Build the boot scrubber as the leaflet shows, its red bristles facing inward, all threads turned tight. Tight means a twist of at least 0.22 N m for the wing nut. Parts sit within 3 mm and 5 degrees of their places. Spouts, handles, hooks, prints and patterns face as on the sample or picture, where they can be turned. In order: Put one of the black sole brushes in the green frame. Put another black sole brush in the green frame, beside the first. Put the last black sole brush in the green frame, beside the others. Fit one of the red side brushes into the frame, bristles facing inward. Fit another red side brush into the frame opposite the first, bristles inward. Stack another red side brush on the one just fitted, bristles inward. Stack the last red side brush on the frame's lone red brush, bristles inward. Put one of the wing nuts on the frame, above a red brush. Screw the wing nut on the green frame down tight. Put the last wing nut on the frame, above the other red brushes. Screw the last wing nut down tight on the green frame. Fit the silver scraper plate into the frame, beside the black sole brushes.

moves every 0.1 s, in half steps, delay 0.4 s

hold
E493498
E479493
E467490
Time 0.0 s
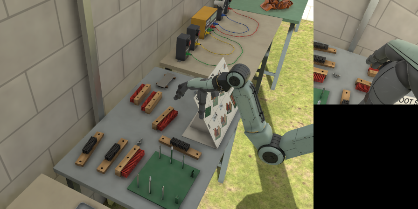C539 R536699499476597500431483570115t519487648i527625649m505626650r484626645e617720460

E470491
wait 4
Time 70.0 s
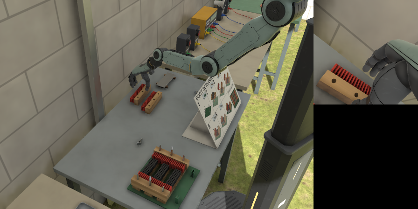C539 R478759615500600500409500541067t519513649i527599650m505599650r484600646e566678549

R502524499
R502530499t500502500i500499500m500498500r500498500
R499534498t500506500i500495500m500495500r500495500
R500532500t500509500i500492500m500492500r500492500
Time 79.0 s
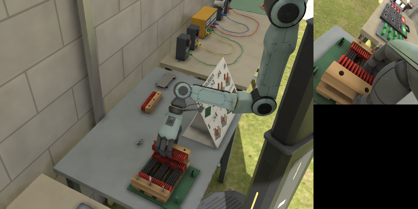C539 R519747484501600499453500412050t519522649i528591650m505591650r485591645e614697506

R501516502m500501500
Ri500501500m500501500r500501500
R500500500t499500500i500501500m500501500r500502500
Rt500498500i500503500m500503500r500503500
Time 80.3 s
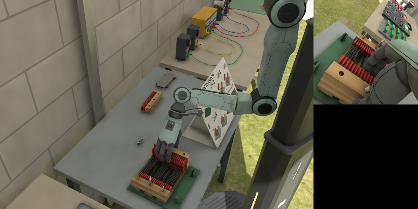C539 R519752484501600499453500412067t519513649i528599650m505599650r484599645e614697506

R482446599493536503500
R479460611495534504500
R477470617496532502500
R476478619497532499500
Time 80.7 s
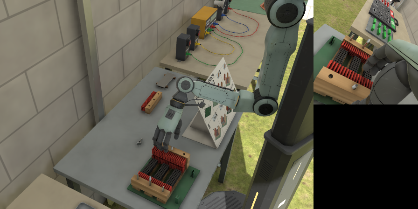C539 R517738493500600496437497423075t519509649i528603650m505603650r484604645e615697505

R475484622496532497500
R475490622496532495500
R476494624495534494500
R476498624494536492500
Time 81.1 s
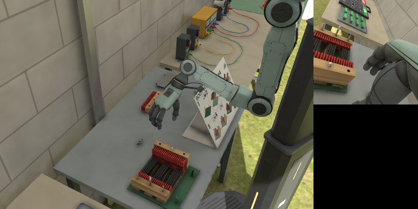C539 R512731518496600492419492441075t519509649i528604650m505603650r484604645e610697506

R475502622494536492500
R475508622493538490500
R476514624490540489500
R478522623486542489500
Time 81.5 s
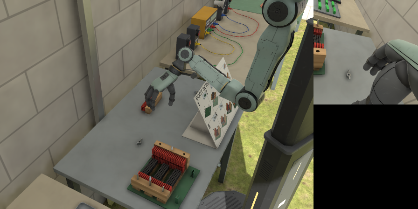C539 R507729545498599487407493464075t519509649i528604650m505603650r484604645e599697515

R478530623484544490500
R479540616482544491500
R482550608482544491500
R487560590483542492500
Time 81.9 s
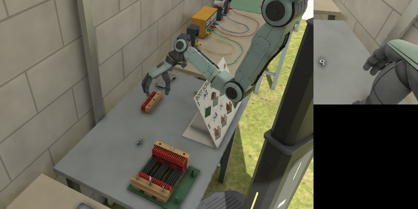C539 R502732571500597477400499494075t519509649i528604650m505603650r484604645e589693528

R490568569485540496500
R494568545490532498500
R499562522496522500500
R500544509498512501500
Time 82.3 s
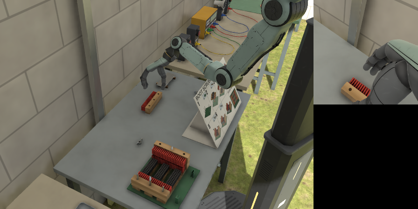C539 R498743593498593463404508525075t519509649i528604650m505603650r484604645e581687543

R501528502
R500514500
hold
hold
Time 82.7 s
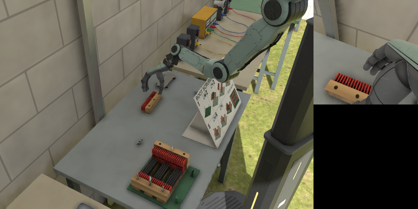C539 R497755600492590457409511541075t519509649i528604650m505603650r484604645e580684547

hold
R500508500
R499516498
R499524498
R498532501t500502500i500499500m500498500r500498500
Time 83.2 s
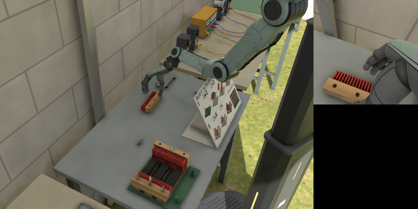C539 R497757600491590458410511541075t519509649i528604650m505603650r484604645e580684547

R500536500t500505500i500495500m500495500r500495500
R500534500t500509500i499492500m500491500r500491500
R500526500t500511500i500489500m500490500r500490500
R500518500t500511500i500489500m500489500r500489500
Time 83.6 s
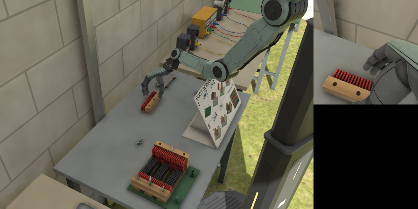C539 R497762599491590458410511541075t519509649i528604650m505603650r484604645e578683549

Rt500508500i500495500m500495500r500495500
Rt500498500i500499500m500499500r499500500
R502502499500502500500t501515498i500492499m500497499r500499500
Rt502531493i499483497m500492498r500496499
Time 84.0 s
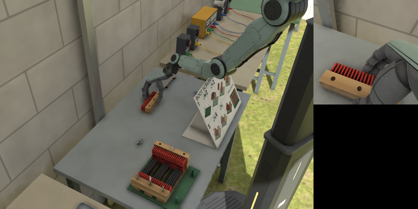C539 R496768600491590458410511541056t519519649i527594650m505594650r484595645e577682551

R500500500t504543487i499477494m500488496r500494499
R500490500t503540487i499477494r500494499
R500474500t503542486i500473493m501485496
R497448499t502541487r501494499
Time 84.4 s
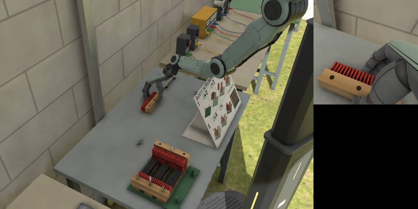C539 R497769599491590458410511542052t520520649i528591650m505592650r484592645e577682551

R496426497500504500500t502540488
R492420488500510500500t501537489i500476494m500487497r500495499
R485424478499516498500t501533491i500479495m500488497
R479428468499524498500t500527494i500482497m500490498r500496500
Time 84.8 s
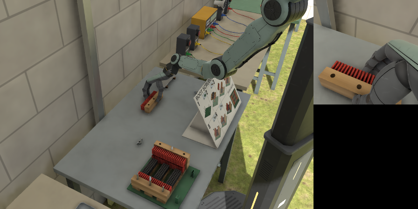C539 R497765599491590458410511542050t521523648i527591650m505591649r484591645e579684548

R469436453497534499500t499525494i500484497m501491498r500497500
R463446435496540500500t499524495
R462456427495542503500t499523495i500485497m501492498
R465464424494540507500t500528494i499483497m500491498r501496499
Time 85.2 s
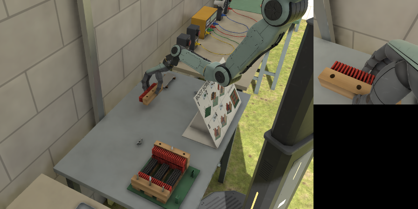C539 R494748596487591460415511551050t521522649i527591650m505591650r484591645e583689538

R465470421495540509500t501534491i499480496m500489497r501495499
R467474420496538511500t501537490i499478495m500488497
R469478420497536512500
R473482418498534514500
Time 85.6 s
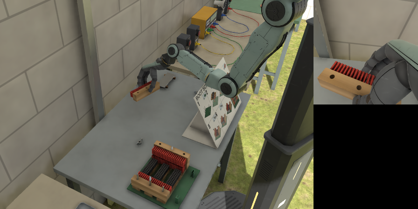C539 R486737582474589463434512574051t520521649i528590650m505591650r484591646e588694524

R474484420498532514500t501536490i500479495
R473486422498530514500t501535491i500480496
R473492424500530513500t501534492m501489498
R476498430499530512500t501532492i500481496m501490498
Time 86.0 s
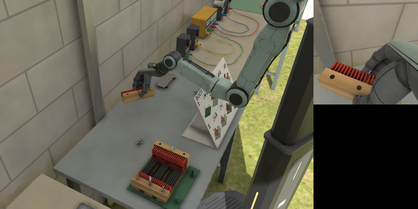C539 R478731565457586472458508590050t519521649i527590650m505591650r484590645e594696513

R481502449500522509500t501531492i500482496r500496499
R487502468500514504500t500530493i500483497
R495502485499506503500t500528494m500491498
Ri500484497r500497500
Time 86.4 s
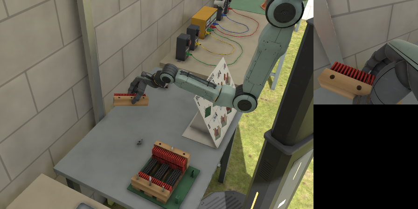C539 R471728548444581484480505598050t519521649i527590650m505590650r484590645e596697509

R501500502
Rt500527494
hold
Rt501529494r500496499 B494500500
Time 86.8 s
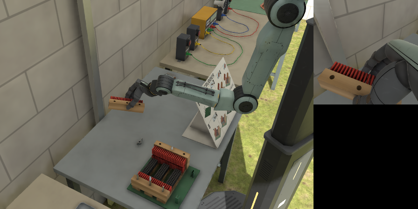C539 R469729542439579490489504599050t519521649i527590650m505591650r484591645e595697508

Rt501530493i499483497 B483500500
B471500500
Rt501531492m500490497 B462500500
B454500500
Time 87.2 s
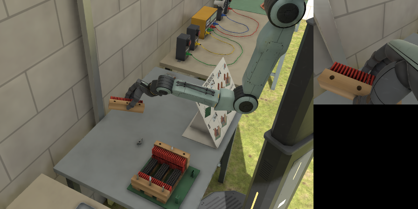C539 R469729542439579490489504599050t519521649i528590650m505591650r484591646e596697507

B448500501
Rt501530493i500482496 B445500501
B446500500
B448500500
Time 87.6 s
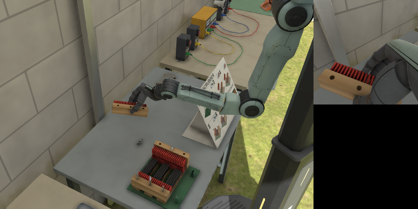C539 R477729530439579490488504599050t519521649i527590650m505591650r484591645e605697494

B453500500
Rt501529494i500483497m501491498 B459500500
B469500500
B480500500
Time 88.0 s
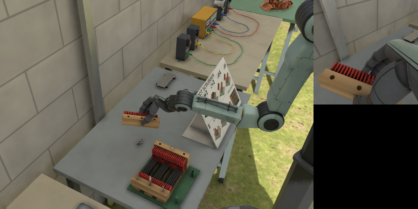C539 R491729510439579490488504599050t519521649i527590650m505590650r484591645e619697474

B492500500
hold
hold
hold
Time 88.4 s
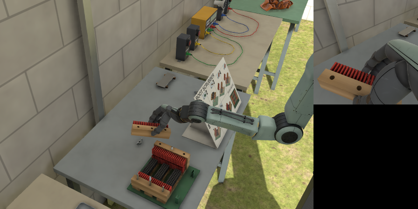C539 R500728496439579490488504599050t519521649i527590650m505590650r484591645e627697463

hold
hold
hold
hold
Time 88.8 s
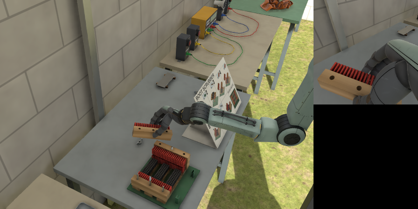C539 R500729496439579490488504599050t519521649i527590650m505590650r484591645e627697462

R499500489499504498500
R500500471499510494500
R498496444502518486500
R496494420504524480500
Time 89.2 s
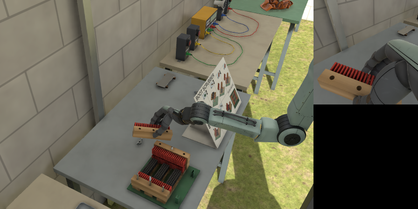C539 R501729496439579490488504599050t519521649i527590650m505590650r484591645e627697462

R492494402502530475500t502528494i500484497
R492496393499534474500
R495498390496534478500
R498506395493534485500
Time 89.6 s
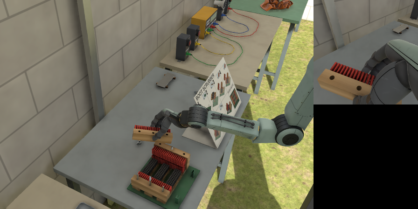C539 R501729487445583497499504600050t519521649i527590650m505590650r484591645e619695460

R499514408491534495500t501529494
R500520425490530502500
R501524445491524504500
R502526462494520505500
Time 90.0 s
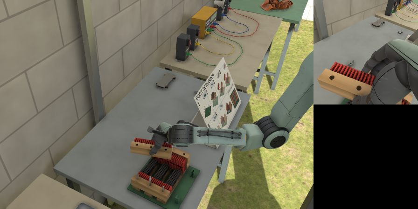C539 R500729465459591508525503597050t519521649i527590650m505590650r484591645e600688449

R501522479495512504500
R501516493496504502500
hold
hold
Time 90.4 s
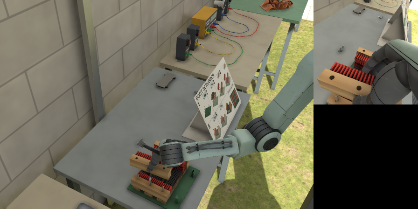C539 R500734450460591512546508589050t519521649i527590650m505590650r484591645e593684443

hold
hold
R500500500
R500502500508498498500
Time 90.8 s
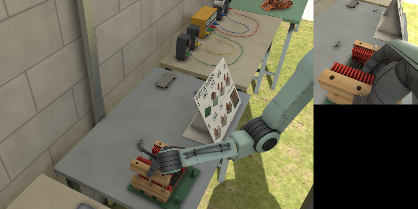C539 R500737448459590512549511587050t519521649i527590650m505590650r484591645e592684443

R502504499513496499500
R502506499508498498500
R502510499504500498500
R500510500
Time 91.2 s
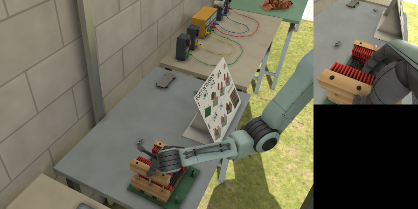C539 R500737448460590514548508587050t519521649i527590650m505590650r484591645e592683442

R500510500
R500508500
R502508499
R502508499
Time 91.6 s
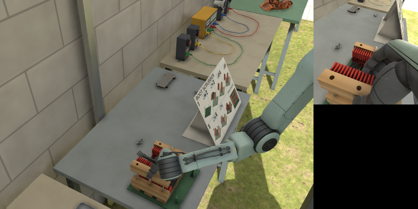C539 R500740448460590517548504588050t519521649i527590650m505590650r484591645e592683441

R500508500
R500508500
R500510500
R500510500
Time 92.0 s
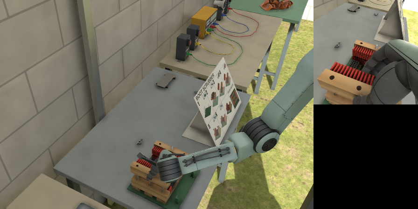C539 R500742448460590517548504588050t519521649i527590650m505590650r484591645e591683441

R500508500
R502508499
R503508501
hold
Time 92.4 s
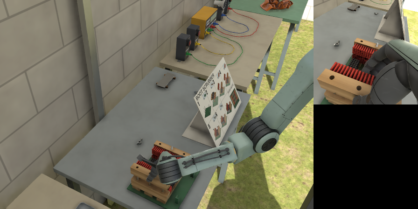C539 R500744448460590517548504588050t519521649i527590650m505590650r484591645e591682441

R500500500
hold
hold
R500512500
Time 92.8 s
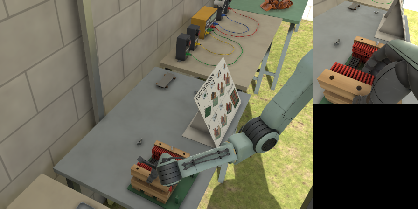C539 R500746448460590517548504588050t519521649i527590650m505590650r484591645e591682441

R500526500t501522496i500488498m500493499r500498500
R500530500t500507499i500496499m500498499r500499500
R500526500t500499500i500501500m500501500r500501500
R503514501
R503504501i500501500m500501500r500501500
Rt501500500i500501500m500501500r500501500
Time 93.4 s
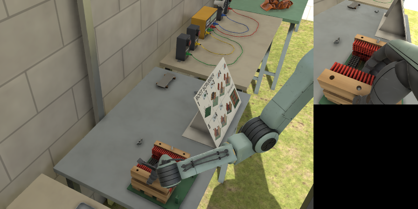C539 R500750448460590517548504588051t519520649i528590650m505591650r484591645e590682440

R500498500t500498500i500503500m500503500r500503500
R500488500t500494500i500507500m500506500r500507500
R500474500t500494500i500507500m500507500r500507500
R500456500t500496500i500504500m500504500
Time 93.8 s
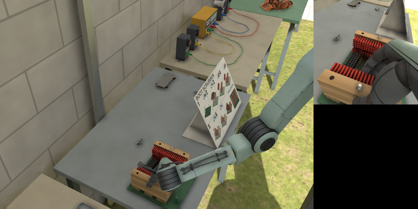C539 R500753448460590517548504588055t519518649i528592650m505592650r484592645e590681440

R500442500t500499500
R500446500
R500458500t500501500
R500478500
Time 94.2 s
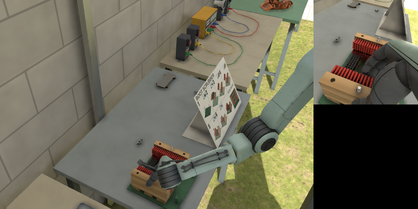C539 R500747448460590517547504588067t519513649i528599650m505599650r484599645e591682441

R500494500
hold
hold
Rt500499500i500501500
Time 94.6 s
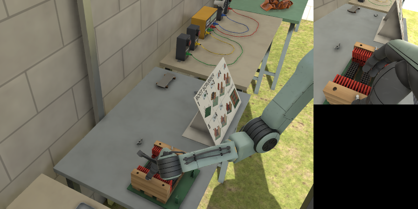C539 R500738448460590517548504588067t519513649i528599650m505599650r484599645e592683441

Rt500494501i500508501m500504500r500492498
Rt500484501i501513501m501513501r501469486
Rt500478499i503522499m502521500r502454463
Rt500480498i503519498m503522500r503459447
Rm502515499r502479450
Rr501495471
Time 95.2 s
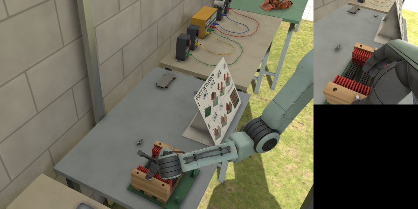C539 R500738448460590517548504588079t519507650i528606651m505603650r484588642e592683441

hold
Rr500500497
R499500507500496500500t500508501i500497501m500497500
R495500518499490498500t500512501i500493501m500493500r500500499
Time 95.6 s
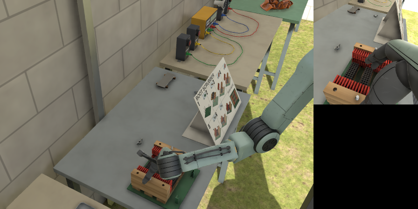C539 R500738448460590517548504588115t519488648i531625649m508625650r486548583e592683441

R486502537498482492500t500514501i500490501m500490500
R475502560500470487500t500512500i500490500m500489500
R463502581505460482500t500511500i500491499m500489500
R453504594508452479500t500511500i500490499m500489500
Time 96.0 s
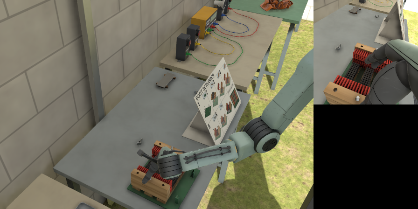C539 R500738450460590516544504590109t519494649i531622650m508623650r486548580e593684442

R450506602510450478500t500511500i500490500m500489500
R454508605510450480500t500511500i500490500m500489500
R458512605510450484500t500511500i500489500m500489500
R466516606509450487500t500509500i500489500m500489500
